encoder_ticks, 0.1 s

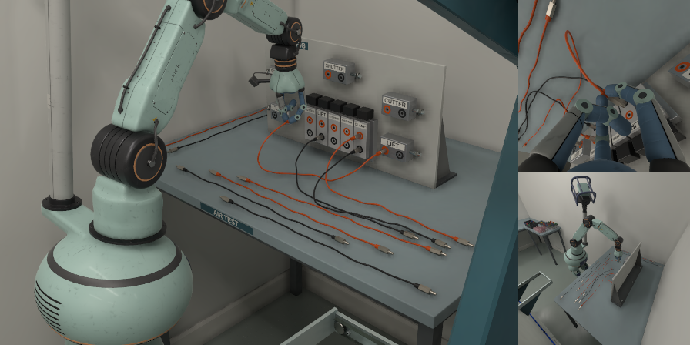R joints -10 24 88 -2 56 0, 526 95 141, 6 1 -100, 98 19 6, 15, tips 0 27 99, 12 4 144, -7 0 142. Torso joints 249. Base. Camera -644 -1115 778, 59 68 -43, 74 -67 -4
1932,2322,3047,2026,2685,2046,15,0,27,99,12,4,144,-7,0,142,249,0,0,2048

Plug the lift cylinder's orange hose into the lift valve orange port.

1957,2359,3008,2028,2674,2060,1,0,27,99,3,2,141,4,0,137,249,0,0,2048
